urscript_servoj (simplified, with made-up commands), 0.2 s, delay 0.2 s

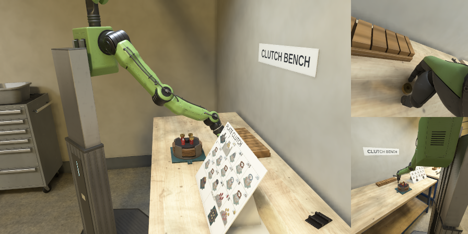R joints 16 35 38 -41 67, 426 -599 16, 1 0 -100, 30 -95 0, 24, tips 15 19 124, 15 74 125, 6 43 74, -10 40 66. Torso joints 931. Base. Camera -596 -1310 646, 63 71 -32, 73 -68 -5
servoj([0.2866, 0.6129, 0.6693, -0.7180, 1.1632])
rq_move(190)
set_thumb([0.015, 0.019, 0.124])
set_index([0.015, 0.074, 0.125])
set_middle([0.006, 0.043, 0.074])
set_ring([-0.010, 0.040, 0.066])
set_torso([0.931])
set_base([0.000, 0.000, 0.0000])

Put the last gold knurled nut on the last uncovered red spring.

servoj([0.2887, 0.6113, 0.6595, -0.7067, 1.1563])
rq_move(204)
set_thumb([0.015, 0.024, 0.124])
set_index([0.014, 0.071, 0.125])
set_middle([0.006, 0.044, 0.074])
set_base([0.000, 0.000, 0.0005])
